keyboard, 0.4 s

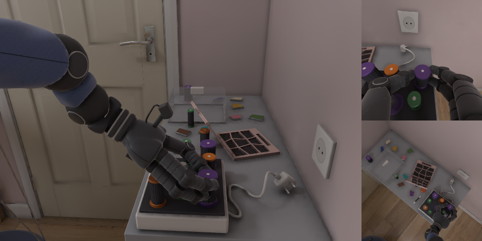R 37 342 471, 80 59 -8, -10 0 -100, 31, tips 0 -27 177, 15 26 178, -15 26 178. Base. Camera 441, -1 41 91, 100 3 0

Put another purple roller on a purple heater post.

> f1 z7 thumb 0 -12 2 index 0 9 1 middle 0 10 2
